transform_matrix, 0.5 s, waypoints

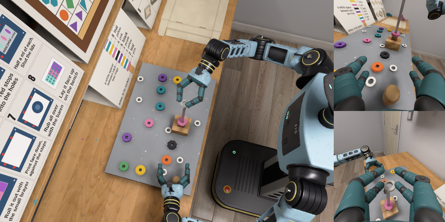R 501 -1 304, 32 87 -37, 94 -34 0, 21, tips 19 -19 131, 19 18 131, -19 19 131, -19 -19 132. L 477 211 99, 16 -91 -37, -96 -23 16, 94, tips 19 55 131, 19 -55 131, -19 -55 131, -19 55 131. Base. Camera 463 433 1264, 9 -37 -93, -97 -26 1
right matrix: 0.131 0.940 0.315 0.501 0.351 -0.342 0.872 -0.001 0.927 -0.003 -0.375 0.304; gripper: 0.021; thumb: 0.019 -0.019 0.131; index: 0.019 0.018 0.131; middle: -0.019 0.019 0.131; ring: -0.019 -0.019 0.132
left matrix: 0.234 -0.959 0.159 0.477 -0.331 -0.233 -0.914 0.211 0.914 0.161 -0.372 0.099; gripper: 0.094; thumb: 0.019 0.055 0.131; index: 0.019 -0.055 0.131; middle: -0.019 -0.055 0.131; ring: -0.019 0.055 0.131
base: 0.000 0.000 0.000

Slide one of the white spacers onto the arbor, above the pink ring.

right matrix: 0.129 0.940 0.314 0.498 0.349 -0.340 0.873 0.004 0.928 -0.003 -0.372 0.302; middle: -0.019 0.014 0.130; ring: -0.019 -0.015 0.130
left matrix: 0.229 -0.960 0.163 0.477 -0.332 -0.234 -0.914 0.211 0.915 0.155 -0.373 0.099; ring: -0.019 0.054 0.132
base: 0.000 -0.001 0.001
